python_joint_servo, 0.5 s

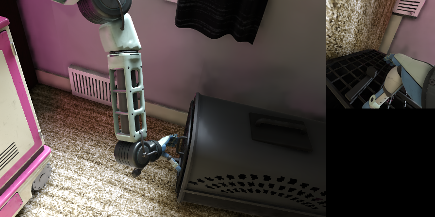R joints 46 109 -35 79 -21 -77 -51, 528 -665 168, 29 -83 -49, 87 43 -22, 81, tips 14 -25 95, 18 103 95, 3 104 96, -11 104 93, -24 100 76. Camera -49 -763 920, 70 21 -68, 37 -92 10
arm.servo_j([0.797, 1.900, -0.611, 1.377, -0.361, -1.351, -0.884])
arm.gripper.move(0.081)
arm.move_thumb(0.014, -0.025, 0.095)
arm.move_index(0.018, 0.103, 0.095)
arm.move_middle(0.003, 0.104, 0.096)
arm.move_ring(-0.011, 0.104, 0.093)
arm.move_little(-0.024, 0.100, 0.076)

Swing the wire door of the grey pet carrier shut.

arm.servo_j([0.806, 1.907, -0.615, 1.387, -0.370, -1.373, -0.891])
arm.move_thumb(0.011, -0.025, 0.095)
arm.move_ring(-0.011, 0.105, 0.092)
arm.move_little(-0.024, 0.101, 0.075)
